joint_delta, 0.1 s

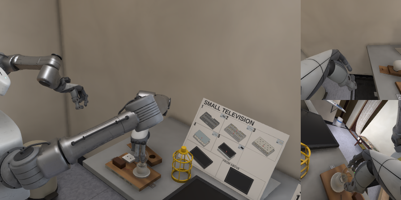R joints 106 44 -114 76 -56 104 4, 573 -199 112, -1 -1 -100, -82 -58 2, 46, tips 13 17 134, 27 80 135, 7 80 135, -11 47 60. L joints 70 76 -47 129 -114 81 -74, 544 185 188, 19 -42 -89, -89 -45 3, 5, tips 17 -35 122, 19 -66 124, 7 -47 80, -11 -43 71. Torso joints 643. Camera -245 -1097 1010, 61 64 -46, 74 -67 4

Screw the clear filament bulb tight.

R478519503474580488625484t501516497i498493499m500492498r500500500 L500500500500500500500499t500499500i500500500m500500500r500499500
